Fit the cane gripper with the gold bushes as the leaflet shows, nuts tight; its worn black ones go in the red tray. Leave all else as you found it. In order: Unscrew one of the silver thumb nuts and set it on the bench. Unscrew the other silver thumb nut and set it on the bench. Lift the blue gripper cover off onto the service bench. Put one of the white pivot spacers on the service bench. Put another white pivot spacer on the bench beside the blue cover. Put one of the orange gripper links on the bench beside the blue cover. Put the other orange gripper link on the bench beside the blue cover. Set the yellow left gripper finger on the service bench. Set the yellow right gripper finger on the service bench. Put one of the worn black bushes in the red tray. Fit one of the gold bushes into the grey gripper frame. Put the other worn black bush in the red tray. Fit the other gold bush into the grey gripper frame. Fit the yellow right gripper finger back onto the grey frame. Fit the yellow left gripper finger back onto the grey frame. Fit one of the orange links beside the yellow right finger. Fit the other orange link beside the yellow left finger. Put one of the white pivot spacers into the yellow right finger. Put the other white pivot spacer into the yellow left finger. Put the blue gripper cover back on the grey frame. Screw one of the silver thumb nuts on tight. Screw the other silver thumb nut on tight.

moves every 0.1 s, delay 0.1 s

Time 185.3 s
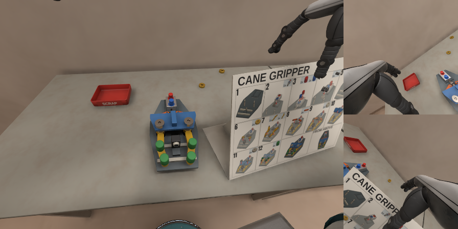C549 R569539321500600500474500597096t515488623i521606624m504606625e628534271 L465508311500600500526500403096t515512623i521394624m504394625e413489253 E485549

hold
R500498500 L500498500
R500495499e500496500 L500494499e500500504
R500490499e500491499 L501489498e501498505
R501485498e500486498 L501485498e502493504
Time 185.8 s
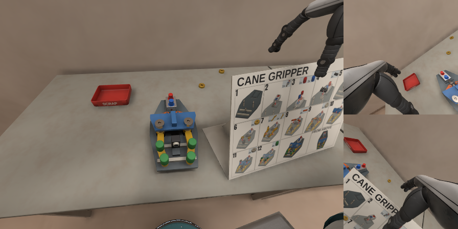C549 R569538321500600500474500597096t515488623i521606624m504606625e628534271 L465508311500600500526500403096t515512623i521394624m504394625e413490254 E485549

R501480499501500500500e500482498 L500481499e503489502
R500477499e499479498 L500477499501500500500e504486501
R500473499e497477501 L500473499e506485500
R500475500e498479501 L500476500e506484500
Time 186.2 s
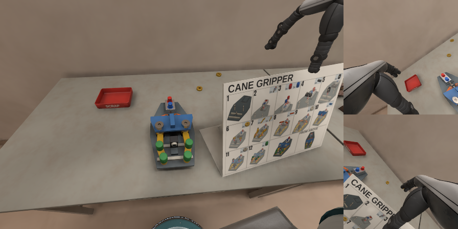C549 R568538324500600501474499597096t515488623i521606624m504606625e627534275 L464507314500600501526501403096t515512623i521394624m504394625e413493259 E485549

R500477500e499479499 L500478500e505483499
R500477500e499478498 L500477500e505482498
R500477500e499478498 L500477499e506482498
R500480500e499480498 L500480500e505483498
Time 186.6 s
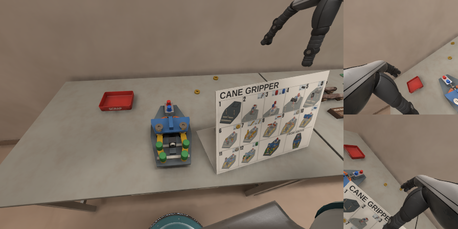C549 R567537329500600501474499597096t515488623i521606624m504606625e624534279 L463506318500600501526501403096t515512623i521394624m504394625e414495263 E485549

R500481500e499481498 L500481501e504484498
R500481500e499481498 L500481500e504483498
R500479500e499480498 L500480500e504483498
R500479500e499480498 L500479500e504482498
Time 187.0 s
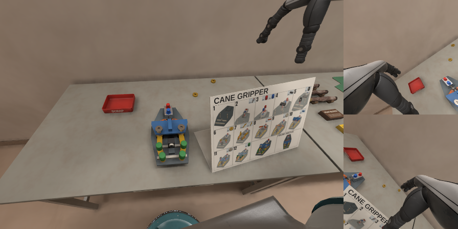C549 R566537333500600500474500597096t515488623i521606624m504606625e623536283 L461507323500600501526501403096t515512623i521394624m504394625e415498267 E485549

R500479500e499479498 L500479500e505481498
R500478500e498479499 L500478500e505481497
R500479501e498480499 L500479501e505483498
R500481501e499481499 L500481501e504484499
